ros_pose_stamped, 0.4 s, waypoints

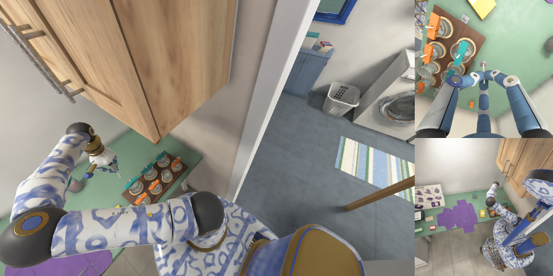R 539 64 955, 1 2 -100, 100 2 1, 0, tips 0 -8 146, 7 4 146, -7 4 146. Base. Head -54 50. Camera -15 89 1594, 38 -52 -77, -81 -59 0
pose: {position: {x: 0.5394, y: 0.0640, z: 0.9549}, orientation: {x: -0.699, y: -0.715, z: -0.008, w: 0.002}}
gripper: {position: 0.0000}
thumb: {thumb_x: 0.0000, thumb_y: -0.0079, thumb_z: 0.1459}
index: {index_x: 0.0071, index_y: 0.0038, index_z: 0.1465}
middle: {middle_x: -0.0069, middle_y: 0.0038, middle_z: 0.1462}
base: {forward: 0.0000, left: 0.0000, turn_left: 0.000}
head: {pan: -0.942, tilt: 0.872}

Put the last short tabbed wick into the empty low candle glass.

pose: {position: {x: 0.4479, y: -0.0282, z: 0.9628}, orientation: {x: -0.702, y: -0.712, z: 0.001, w: -0.001}}
thumb: {thumb_x: 0.0000, thumb_y: -0.0058, thumb_z: 0.1449}
index: {index_x: 0.0034, index_y: 0.0020, index_z: 0.1442}
middle: {middle_x: -0.0049, middle_y: 0.0018, middle_z: 0.1452}
base: {forward: 0.0001, left: 0.0000, turn_left: 0.000}
